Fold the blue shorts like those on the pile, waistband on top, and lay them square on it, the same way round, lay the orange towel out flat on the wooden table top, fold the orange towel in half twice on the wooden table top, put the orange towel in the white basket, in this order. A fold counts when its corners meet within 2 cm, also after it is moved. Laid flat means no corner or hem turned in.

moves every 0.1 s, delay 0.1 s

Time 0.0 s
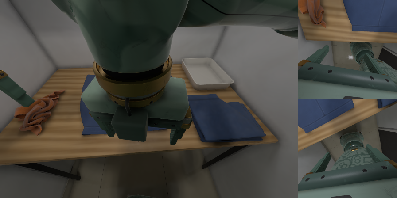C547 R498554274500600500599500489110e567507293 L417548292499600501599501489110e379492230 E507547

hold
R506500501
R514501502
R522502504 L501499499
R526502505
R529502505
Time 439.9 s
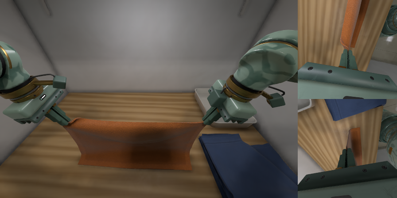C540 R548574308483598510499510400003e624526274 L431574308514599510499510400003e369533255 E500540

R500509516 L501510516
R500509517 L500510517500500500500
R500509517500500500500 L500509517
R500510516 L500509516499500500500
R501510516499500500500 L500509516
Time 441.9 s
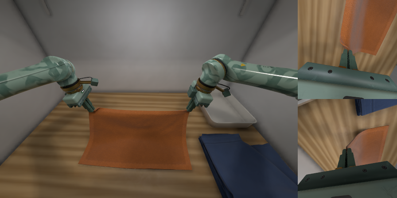C540 R548595342483598507499507400003e611535289 L431595341514599507498507400003e382541277 E500540

R500506510 L500506510e505500505
R500506510 L500506509501500500500
R500505509501500501500 L500505509
R501505508 L500505508
R501504508501500500500 L500505508
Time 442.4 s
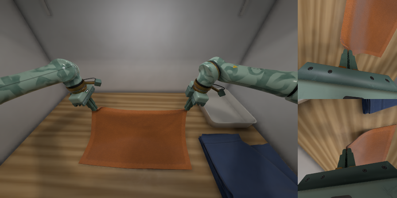C540 R548599347482598507499507400003e608537292 L431598347514599508498508400003e385543281 E500540

R500504507 L500505507501500500500
R499504506501500500500 L500503506
R500503505 L500502505
hold
L500500500
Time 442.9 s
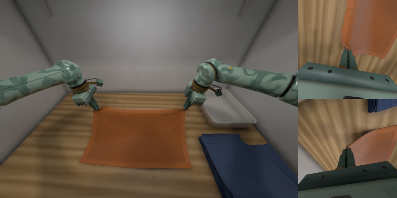C540 R548601351482598508499508400003e606539293 L431601350514599508498509400003e387544283 E500540

R500499500
hold
L500500500
hold
hold
L500499499
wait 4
R500499495500499499500 L500499496
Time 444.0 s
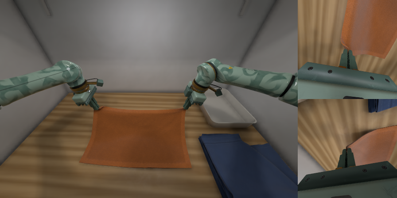C540 R548601351482598508499509400003e606539293 L431601350514599509498509400003e387544283 E500540

R499499492501498499500 L499499493500502501500
R499498489501497499500 L499498491501503501500
R499498488500497499500 L499498490501503500500
R499498486500497499500 L499498489500504500500
R498499485500496499500 L499499488500504501500
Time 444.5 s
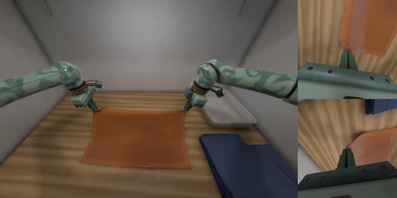C540 R547601347483598509503509400003e608538292 L431600347514599509495510401003e385544281 E500540

R499499484501495499500 L498499487501504501500
R498498483501495499500 L499499486501505501500
R498498482501495499500 L499499485501505501500
R499499481500495499500 L498499484500505501500
R499500480500495499500 L498500483500505501500
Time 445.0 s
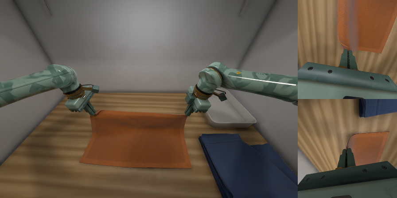C540 R547600339484598509511511401003e612537289 L430600341513599510487512402003e381544276 E500540

R498501480501494498500 L499501483501506501500
R498502479501494498500 L498502482501507501500
R498502479501494499500 L498502481501507501500
R498503479501493499500 L498503481502507500500
R498504479501492499500 L498505481502507500500
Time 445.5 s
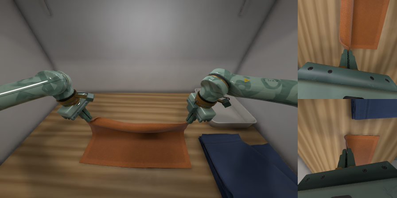C540 R546601329486599509522512403003e616537286 L430601332512599510476513404003e376545270 E500540

R498505479501492498500e504497496 L498506480501507500500
R498507480501492498500 L499506481502508501500
R499507480501493499500 L499507481502508501500
R499508481501493499500 L499508482502508500500
R499509482501492499500 L498509483502508500500
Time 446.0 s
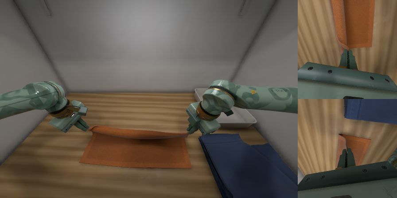C540 R545604316487599510537514408003e618537283 L429605320513598513462517409003e372546262 E500540

R498510483501492499500 L498510484501508500500
R499511485501493498500 L499510485501508501500
R499512486501493498500 L499511486502508501500
R499512487501493499500 L499511488502508501500
R499511488501493499500 L499511489501508501500
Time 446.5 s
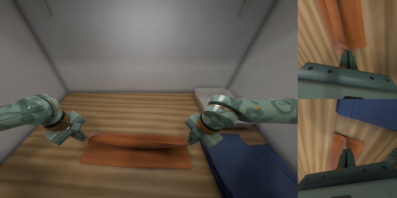C540 R544610308488599510550515415003e619539283 L428610312514598514448519417003e369548255 E500540

R499511489501493498500 L499510490501508501500
R499512490500493498500 L499510490502508500500
R499511491500494499500 L499510491502507500500
R499509492501494499500 L499509492501507501500
R500509493501495499500 L499508494501506501500
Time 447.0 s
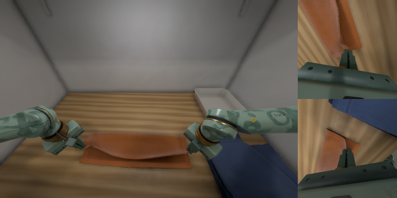C540 R544616302489599510561514422003e618542283 L428617307515598514437520425003e368549251 E500540

R500508494500496499500 L499507494501505500500
R499507494500496499500 L500506495501505500500
R499506495501496499500 L500505496501504500500
R500503497 L500503497
hold
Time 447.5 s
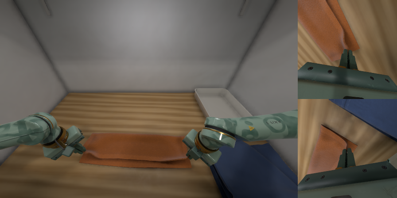C540 R544621299490599510568514428003e618544284 L427621304515598514429521432003e367550249 E500540

hold
hold
R500501498 L499500499
R501501497 L498501498
R501502496 L498502497
R501502495 L498502496
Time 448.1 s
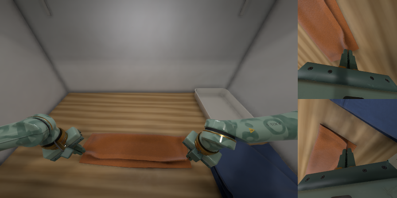C540 R544621298490599510568514428003e618544284 L427621303516598514429521432003e367550248 E500540

R502502494 L498502495
R502502493 L497502495
R501503494 L497503496
R501503495 L497503497
R501502496 L498502497
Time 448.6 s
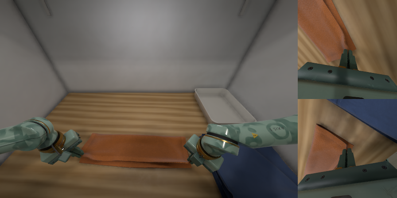C540 R544623295490599510568514428003e618545283 L426623301516598514429521432003e366550246 E500540

R501501496 L499501497
L499500498
hold
hold
hold
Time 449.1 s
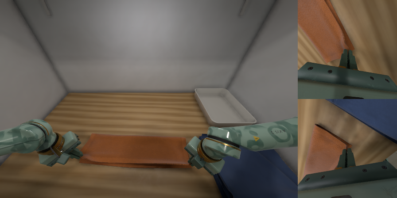C540 R545623294490599510568514428003e619546283 L425623300516598514429521432003e366550245 E500540

hold
R500501498 L500500498
R500502497 L500502497
R500503496 L499503496
R501503496 L499503496
R501503497 L500503497
R500504498 L500503497
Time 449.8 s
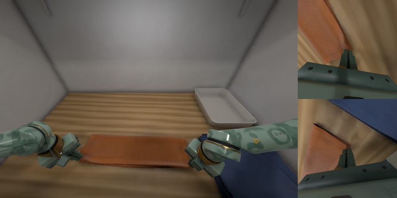C540 R545625293490599510568514428003e619547282 L425624299515598514429521432003e366550244 E500540

R500504498 L499504498
R500504499 L499504499
R500504499 L500503499
R500504500 L501503500
R500503501 L501504500
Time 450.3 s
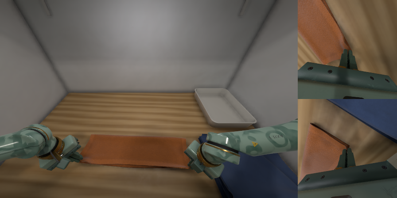C540 R545627292490599510568514428003e619548283 L425627298515598514429521432003e366550244 E500540

R499503502 L500504501
R499503503 L500503502
R499503504 L500502502
R499503503 L501502502
R499502502 L501502502
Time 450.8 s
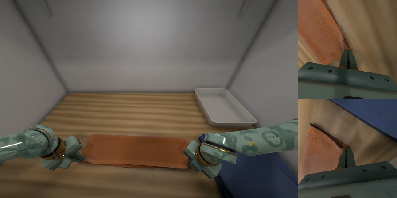C540 R545629293490599510568514428003e618549283 L425629299515598514429521432003e366551245 E500540

R499501502
hold
hold
hold
R502500498500500500507 L499499499500500500510
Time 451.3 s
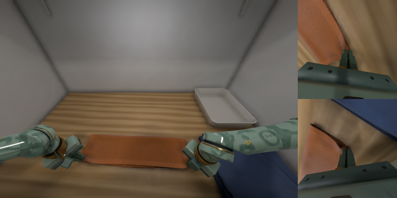C540 R544630294490599510568514428003e617550284 L425629300515598514429521432003e366551246 E500540

R503499497500500500515 L498499497500500500515
R503498497 L497499497
R503498496500500500508 L497498497500501500508
R503497496 L497497497
R503495497500500500506 L497495496500500500506
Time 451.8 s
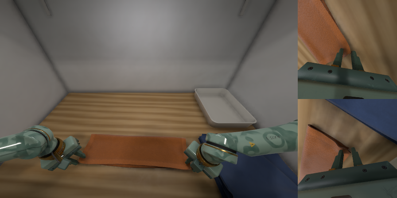C540 R546629292490599510568514428026e619549282 L424629298516598514429521433026e366551244 E500540

R503493497 L497493497
R502491497500500500503 L497492498500500500503
R502489497 L498490498
R501488498 L498487498
R500486499 L499485499
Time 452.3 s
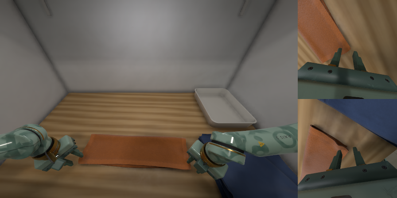C540 R547625291490599510568514428035e621547280 L422625297516598514429521433035e365549241 E500540

R500484500 L500485500
R500485500e500488500 L501485500
R499487500 L501487500
R499489500 L501489500
R499492501 L501492501
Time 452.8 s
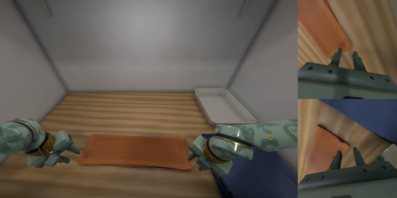C540 R547617291490599510568514428035e621542280 L422617297516598514429521433035e364547239 E500540

R500496501
R500499500 L500499500500500501500
hold
hold
R500497501500499500500 L499498500499495500500
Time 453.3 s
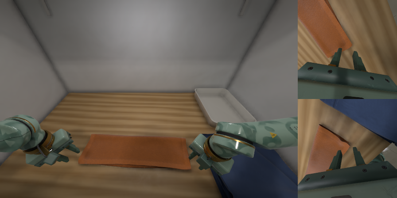C540 R547615291490599510568514428035e621541280 L422615297515598514429520433035e364546239 E500540

R500495502 L498498500498491500500
R501494502500498500500 L497498501498489500500
R501493503501498500500 L497497501498488500500
R500492503501498500500 L497497500498487501500
R500493503500498500500 L497497500498487501500
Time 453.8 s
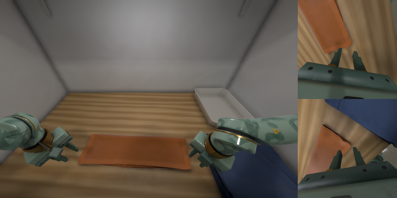C540 R547613293490599510570515430035e622539279 L421614298512598513443518420035e364546240 E500540

R501492504500497500500 L497497501497487500500
R501492504501497500500 L497497501497487500500
R501492503501497500500 L496497501498486501500
R501491504500497500500 L496497501497486501500
R501490505500497499500 L496497500497486501500
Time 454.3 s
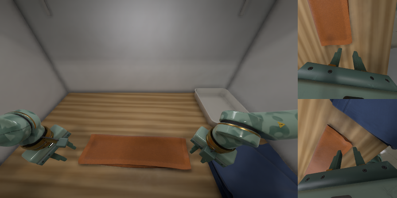C540 R547608295489599511574515434035e623537278 L419613298508599512465514407035e365546241 E500540

R501490505501497499500 L496497500497485501500
R501490505501497500500 L496497501497484501500
R501491506500497500500 L496498501497484500500
R501491507500497500500 L495498500497484500500
R501490507501496500500 L495498501497484501500e500495504
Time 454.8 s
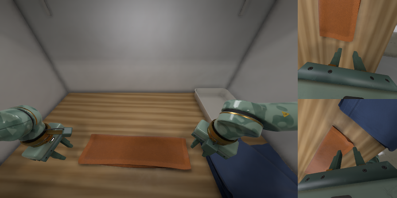C540 R548603298489599510578515439035e623534278 L417611299504600508493508401035e365546243 E500540

R501490507501496500500 L495498501497484501500e501495505
R502491508500496500500 L495498501497484501500e501498504
R502491509501496500500 L495499499497484501500e500501501
R502491509501497500500 L495499500497484501500
R502492509501497500500 L495499500497483501500
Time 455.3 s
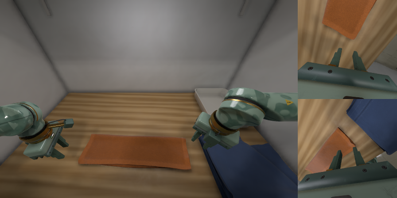C540 R548598303488599511582516445035e623531277 L414611299501600503524503403035e365545244 E500540

R502493510500496500500 L496499501497483500503
R503493512501495499500 L496499501497483499500
R503493512501495499500 L495499501498484498500
R503493512501494500500 L495499500499484497500
R503494513501494500500 L496500500498483497500
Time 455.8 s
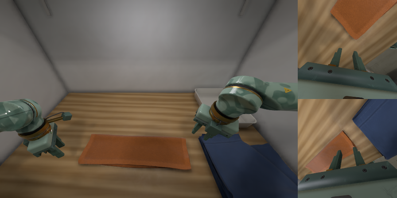C540 R550595309488599511586516451035e623529277 L412610299502600499551498414035e365545245 E500540

R503495514501494500500 L496500501498483497500
R503495514501494500500 L495500502498483497500
R503495514501495500500 L495499501498484497500
R503495514501495500500 L495499501499484498500
R503496514501494500500 L495500501499484498500
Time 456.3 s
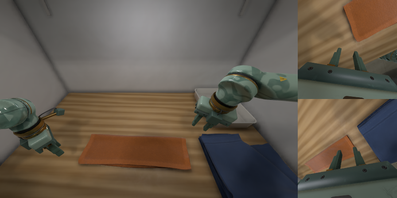C540 R551592316487598511591517462035e622528277 L409610300508600497575492434038e365545242 E500540

R503496514501494500500 L495500501498484497500
R503497514501495500500 L495500501498485497500
R503497514501495500500 L495500501499485498500
R504497514501495500500 L496500501499485498500
R503497514501496500500 L496499501498486497500
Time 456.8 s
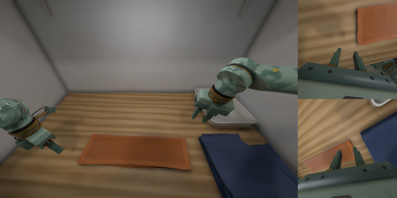C540 R553590325485598511595517473035e621527279 L406611301514599498592486463038e364544239 E500540

R503497513501496500500 L495499501498486497500
R503497513501496500500 L495500501499486498500
R503498512501496500500 L495500501499487498500
R503498511501496500500 L496500501499487498500
R502498510501496500500 L496500501499487498500
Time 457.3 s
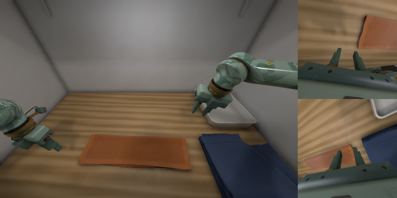C540 R554589333484598511596518480035e619527281 L404611302519598500597481488038e364544237 E500540

R502498510501497500500 L495500501499488498500
R502498509501497500500 L495500501499489498500
R502498507500497500500 L496500501499490498500
R501499504 L498500500499494499500
hold
